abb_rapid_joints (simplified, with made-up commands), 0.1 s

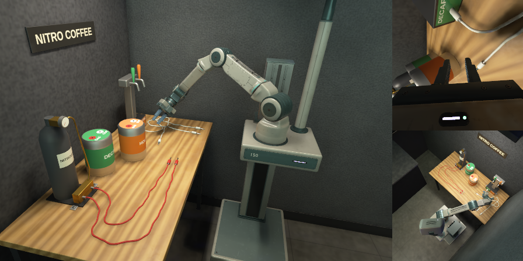R joints 123 59 10 80 57 49 -23, -76 -639 110, 60 -45 -66, -41 54 -74, 30. Torso joints 559. Base. Camera 1192 -129 738, -87 -19 -45, -23 97 4
MoveAbsJ [122.9,58.8,10.1,80.4,56.8,48.8,-22.7], v10, fine, tool0;
g_MoveTo 29.6;
Set_torso [559.4];
Set_base [0.0,0.0,0.0];

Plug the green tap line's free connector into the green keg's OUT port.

MoveAbsJ [117.9,59.2,3.7,76.5,52.3,55.7,-3.6], v300, fine, tool0;
